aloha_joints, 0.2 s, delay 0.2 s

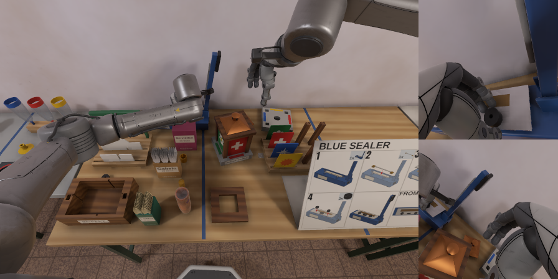R joints 85 61 -65 113 -111 76 -117, 584 -115 323, 0 0 -100, 98 19 0, 64, tips 12 11 134, 26 91 135, 7 91 136, -11 43 71. L joints 57 31 -66 87 27 -89 95, 737 131 84, -1 -1 -100, -87 -50 1, 31, tips 15 -27 134, 26 -74 135, 7 -75 135, -11 -43 71. Torso joints 760. Base. Head 2 50. Camera 134 3 654, 63 3 -77, 4 -100 0
[0.990, 0.540, -1.145, 1.527, 0.478, -1.549, 1.664, 0.30, 0.015, -0.027, 0.134, 0.026, -0.074, 0.135, 0.007, -0.075, 0.135, -0.011, -0.043, 0.071, 1.491, 1.072, -1.140, 1.975, -1.938, 1.329, -2.050, 0.62, 0.012, 0.011, 0.134, 0.026, 0.091, 0.135, 0.007, 0.091, 0.136, -0.011, 0.043, 0.071, 0.760, 0.000, 0.000, 0.000, 0.041, 0.878]

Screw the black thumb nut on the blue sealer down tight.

[0.990, 0.564, -1.163, 1.548, 0.477, -1.498, 1.613, 0.05, 0.017, -0.038, 0.134, 0.026, -0.066, 0.135, 0.007, -0.065, 0.135, -0.011, -0.043, 0.071, 1.490, 1.072, -1.141, 1.976, -1.939, 1.329, -2.048, 0.62, 0.012, 0.010, 0.134, 0.026, 0.091, 0.135, 0.007, 0.091, 0.136, -0.011, 0.043, 0.070, 0.761, 0.000, 0.000, 0.000, 0.041, 0.878]
